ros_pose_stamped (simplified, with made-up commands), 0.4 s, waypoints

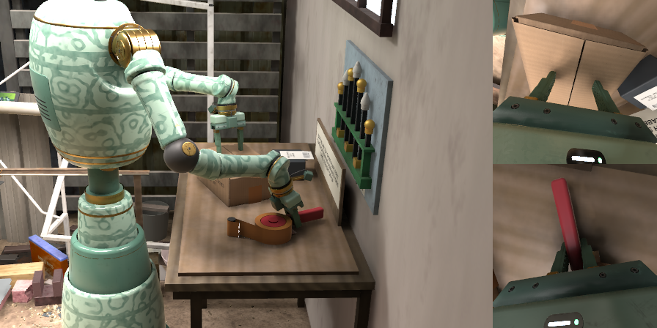R 412 -480 832, 38 -4 -92, -11 -99 0, 22. L 423 -90 934, -3 -21 -98, 99 -14 0, 70. Base. Camera -629 -1765 1693, 51 77 -38, 84 -55 2
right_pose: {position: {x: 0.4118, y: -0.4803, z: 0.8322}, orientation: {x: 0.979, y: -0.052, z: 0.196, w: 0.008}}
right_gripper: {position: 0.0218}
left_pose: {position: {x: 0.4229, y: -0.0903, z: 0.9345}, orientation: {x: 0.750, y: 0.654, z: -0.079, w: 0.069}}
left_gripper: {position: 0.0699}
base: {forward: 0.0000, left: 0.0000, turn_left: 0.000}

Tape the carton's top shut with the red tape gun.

right_pose: {position: {x: 0.4130, y: -0.4802, z: 0.8327}, orientation: {x: 0.981, y: -0.051, z: 0.189, w: 0.009}}
right_gripper: {position: 0.0000}
left_pose: {position: {x: 0.4225, y: -0.0912, z: 0.9308}, orientation: {x: 0.749, y: 0.654, z: -0.082, w: 0.069}}
left_gripper: {position: 0.0698}
base: {forward: 0.0000, left: -0.0001, turn_left: 0.001}
